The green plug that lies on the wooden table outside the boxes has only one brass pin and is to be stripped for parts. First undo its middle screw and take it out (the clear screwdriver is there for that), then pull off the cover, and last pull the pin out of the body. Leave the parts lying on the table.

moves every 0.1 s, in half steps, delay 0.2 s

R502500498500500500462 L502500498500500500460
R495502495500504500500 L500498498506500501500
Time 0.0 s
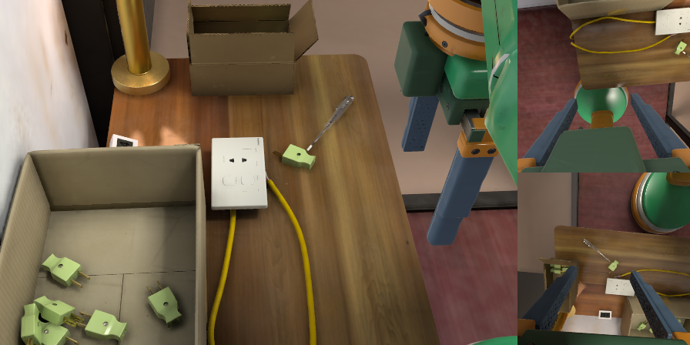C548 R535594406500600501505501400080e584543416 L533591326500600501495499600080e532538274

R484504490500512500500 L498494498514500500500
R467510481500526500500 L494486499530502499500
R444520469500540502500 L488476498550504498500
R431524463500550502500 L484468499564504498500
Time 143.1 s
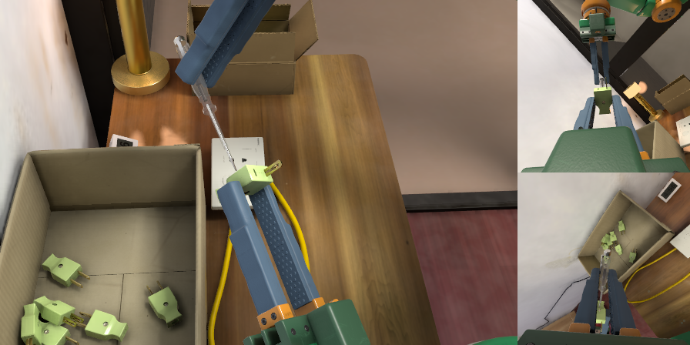C548 R488584350445579473562560550012e541571397 L497592326464468587556567548025e567629273

L502500500476478563500
L502498500492492524500
hold
hold
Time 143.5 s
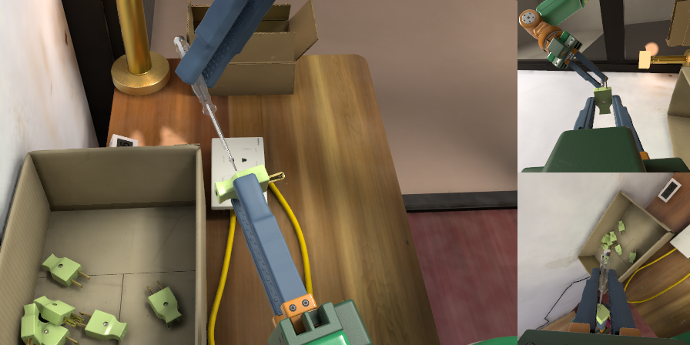C548 R488584350445579473562560550012e541571397 L497592326463468587491595531025e567630274

R505502493
R508504487 L502500498503502493500
R506504489 L502500498518516459500
R503500493 L502500498533530418500
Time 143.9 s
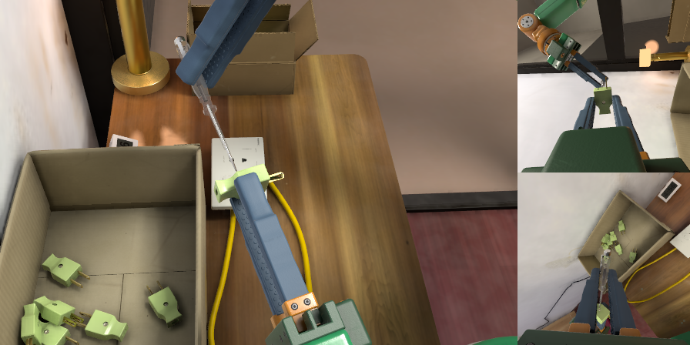C548 R488584349445579473562560550012e541571397 L497592326463467587489595531025e567629274

L502498500540536398500
L502498502542538396500
L502500502544538394500
L502500500544538394500
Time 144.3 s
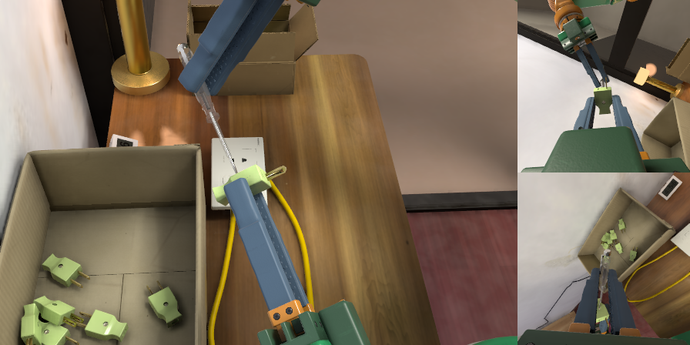C548 R489584348445579473562560550012e540571397 L497592326463468587540579546025e567630272

L502500500544538396500
L500498500544538396500e496498499
L500498500544540394500
L502498500541536400500
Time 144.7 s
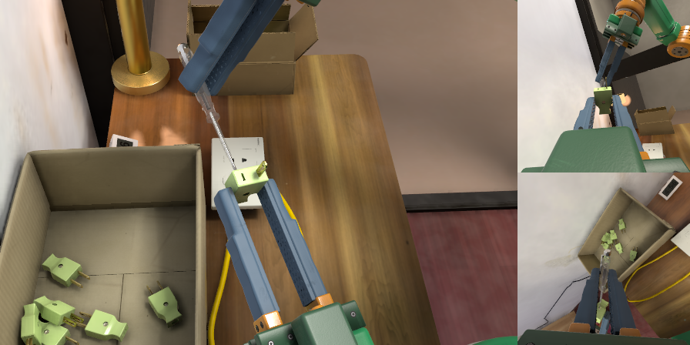C548 R489584348445579473562560550012e540571397 L497592326463467587592498538025e567630271

L502500500526522437500
hold
L500498502501502496500
hold
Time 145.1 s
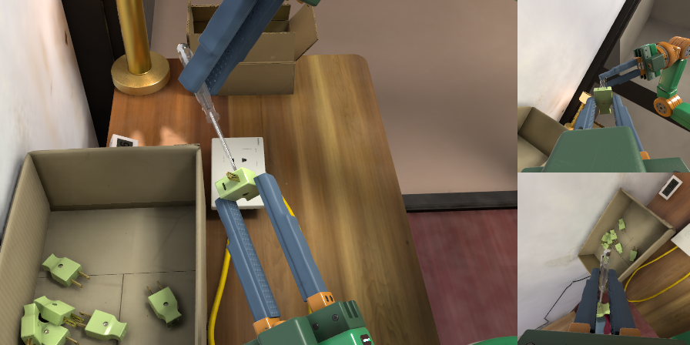C548 R489584348445579473562560550012e540571397 L497592326463467587581442513025e567630270

hold
R500498500
R499494504 L502500500497498509500
R499494506 L502500500483484545500
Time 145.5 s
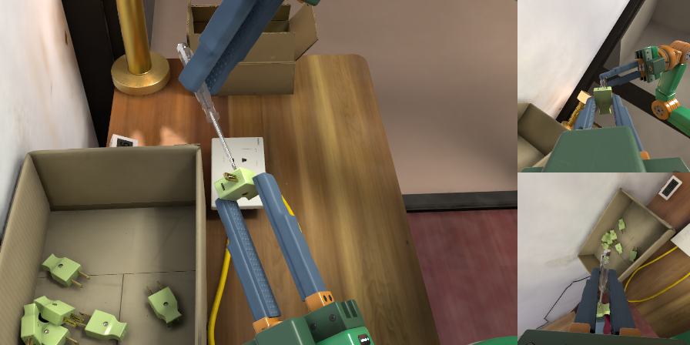C548 R489584348445579473562560550012e540571397 L497592326463468587579440511025e567629270

R499496506 L502500498465470585500
R501498504 L502498498458462602500
L500498500458462604500
R502500500 L500500500456462606500
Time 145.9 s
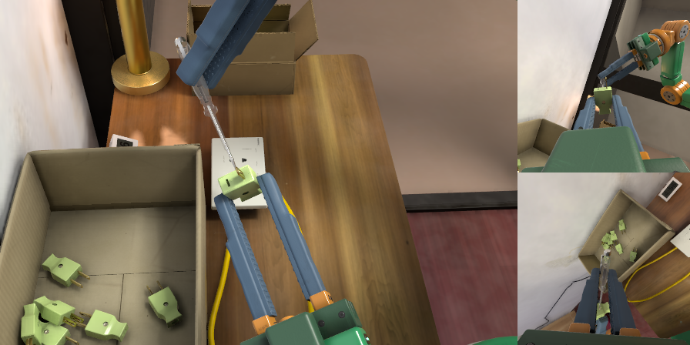C548 R488583349445579473562560550012e541571397 L497592326464468587592471527025e567629271

L502500498456462606500
R502502500 L502500498456462606500
L502500500458462606500
L502498500458462606500
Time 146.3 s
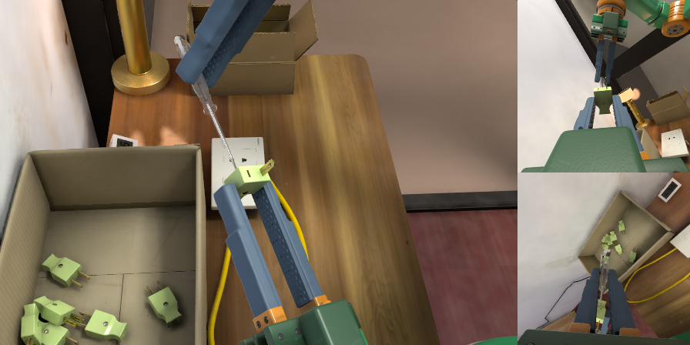C548 R488584350445579473562560550012e541571397 L497592326463468587571551549025e567629272

R500500500 L502498498461464597500
L502500498474478563500
L502500500490492524500
hold
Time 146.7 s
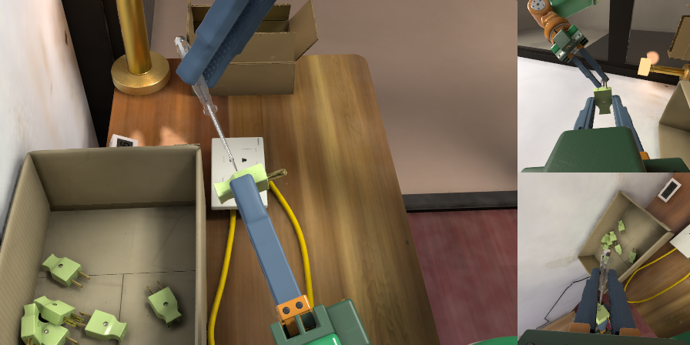C548 R488584350445579473562560550012e541571397 L497592326463468587494594532025e567629273

hold
R505502493
R508504487 L502500498503502493500
R506502489 L502500498519516456500
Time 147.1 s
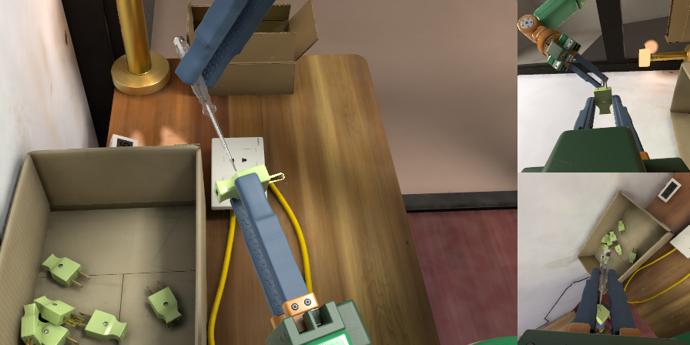C548 R488584350445579473562560550012e541571397 L497592326463468587488595530025e567629274

R503500493 L502500500535530417500
L502500500540536398500
L502498500542538394500
R504498497 L502498500544538396500
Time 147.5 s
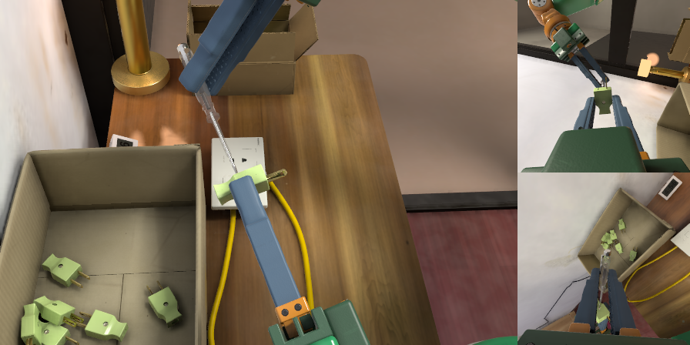C548 R489585348445579473562560550012e540571397 L497592326463467587521588542025e567629273

L502498500544538396500e498500500
Re502494502 L500500500544538394500
L500500500544538394500
L502500502544538394500
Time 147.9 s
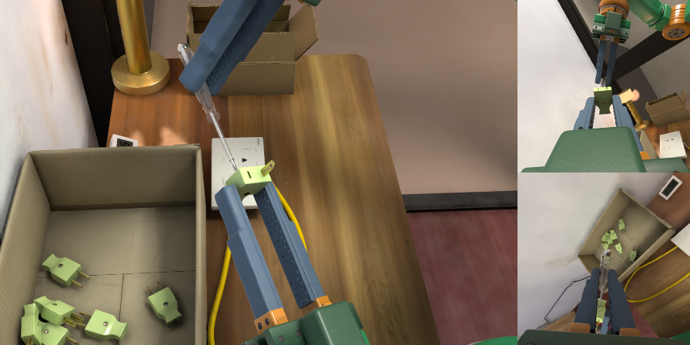C548 R489584348445579473562560550012e540571397 L497592326463467587583530546025e567630272

R502500498 L502498502544540394500
L502498500542538396500
L500498500544538394500
L500500500544538394500
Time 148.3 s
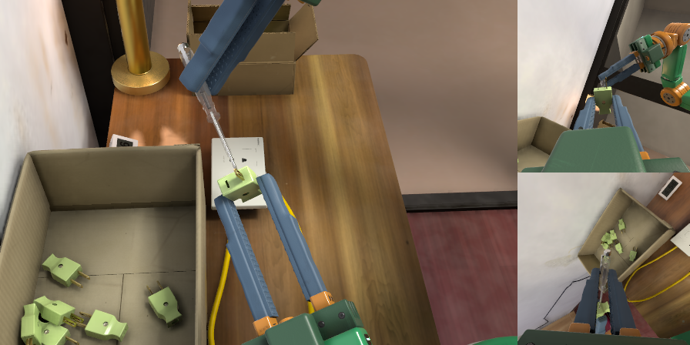C548 R489584348445579473562560550012e541571397 L497592326463467587584449517025e567629270

R502502498 L502498500544538394500
L502498500544538396500
L502498502544538396500
L502498502544538394500
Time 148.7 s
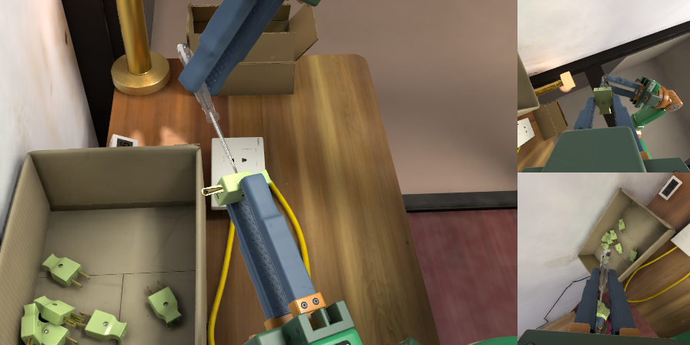C548 R489585348445579473562561550012e541571397 L497592326463468587513405471025e567629267

L502498502544538394500
L500498500544538396500
L500500500541536402500
L500500502526522437500
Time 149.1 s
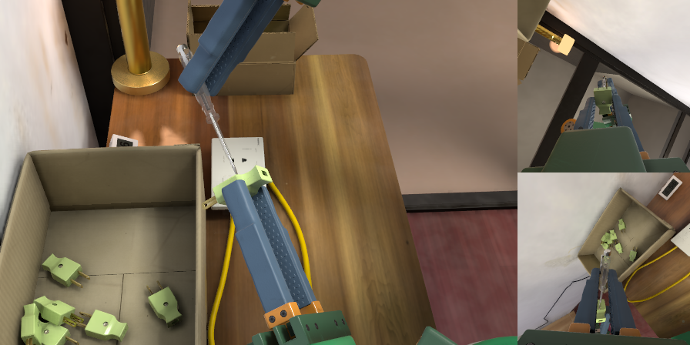C548 R489585348445579473562560550012e541571397 L497592326463468587444433451025e567629264

L502500502510508476500
hold
hold
L500498502509508478500
